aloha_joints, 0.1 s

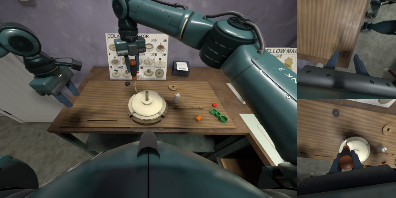R joints 102 -7 -87 51 99 -99 38, 514 70 219, -2 0 -100, 35 -93 0, 29. L joints 131 69 -123 121 105 -87 -42, 370 301 173, 1 -1 -100, -100 0 -1, 46. Torso joints 386. Base. Head 0 48. Camera 107 0 462, 67 0 -74, 0 -100 0
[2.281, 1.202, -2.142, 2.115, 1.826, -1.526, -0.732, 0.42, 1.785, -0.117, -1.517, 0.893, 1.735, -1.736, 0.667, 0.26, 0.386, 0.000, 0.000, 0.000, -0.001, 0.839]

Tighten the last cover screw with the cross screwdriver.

[2.280, 1.200, -2.141, 2.111, 1.827, -1.527, -0.735, 0.42, 1.787, -0.108, -1.538, 0.909, 1.747, -1.705, 1.195, 0.01, 0.385, 0.000, 0.000, 0.000, -0.002, 0.837]
